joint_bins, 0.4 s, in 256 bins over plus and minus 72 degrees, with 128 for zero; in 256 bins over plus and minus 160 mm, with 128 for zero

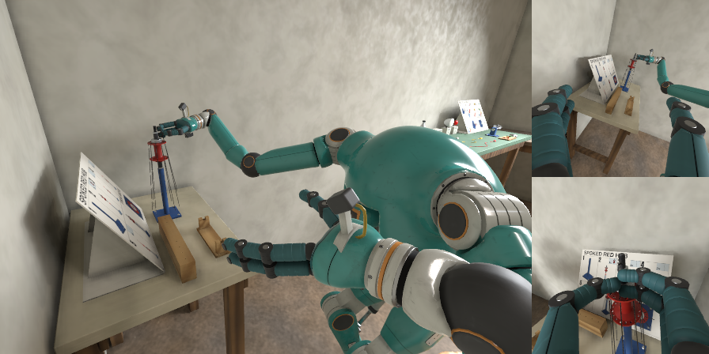R joints 93 38 62 65 52 -105 34, 698 -416 320, 72 69 -11, 69 -72 -3, 0, tips 0 -8 129, 12 5 131, -12 5 130. L joints 35 57 40 128 -68 64 -96, 450 239 329, 51 -85 -11, -82 -52 21, 126, tips 0 75 145, 12 -74 147, -12 -74 147. Torso joints 327. Base. Camera 534 548 525, -20 -91 -37, -98 21 2

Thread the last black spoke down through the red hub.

125 130 123 128 134 131 131 9 128 123 128 128 133 129 128 133 129 128 128 128 128 128 128 128 255 128 128 128 128 128 128 128 128 128 128 128 128 128
